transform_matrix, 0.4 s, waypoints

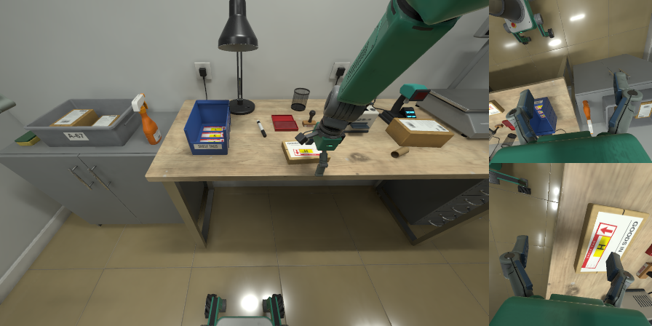R 541 -235 59, 16 1 -99, 99 2 16, 114. L 364 432 333, 0 0 -100, 0 100 0, 116. Base. Head 0 45. Camera 125 1 458, 70 0 -71, 0 -100 0
right matrix: -0.018 0.987 0.157 0.541 1.000 0.016 0.013 -0.235 0.010 0.157 -0.987 0.059; gripper: 0.114
left matrix: -1.000 0.000 -0.002 0.364 0.000 1.000 -0.002 0.432 0.002 -0.002 -1.000 0.333; gripper: 0.116
base: 0.000 0.000 0.000
head: -0.001 0.786

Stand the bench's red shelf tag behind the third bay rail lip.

right matrix: -0.018 0.992 0.121 0.539 1.000 0.017 0.003 -0.238 0.001 0.122 -0.993 0.058; gripper: 0.116
left matrix: -1.000 0.000 -0.002 0.363 0.000 1.000 -0.002 0.432 0.002 -0.002 -1.000 0.333
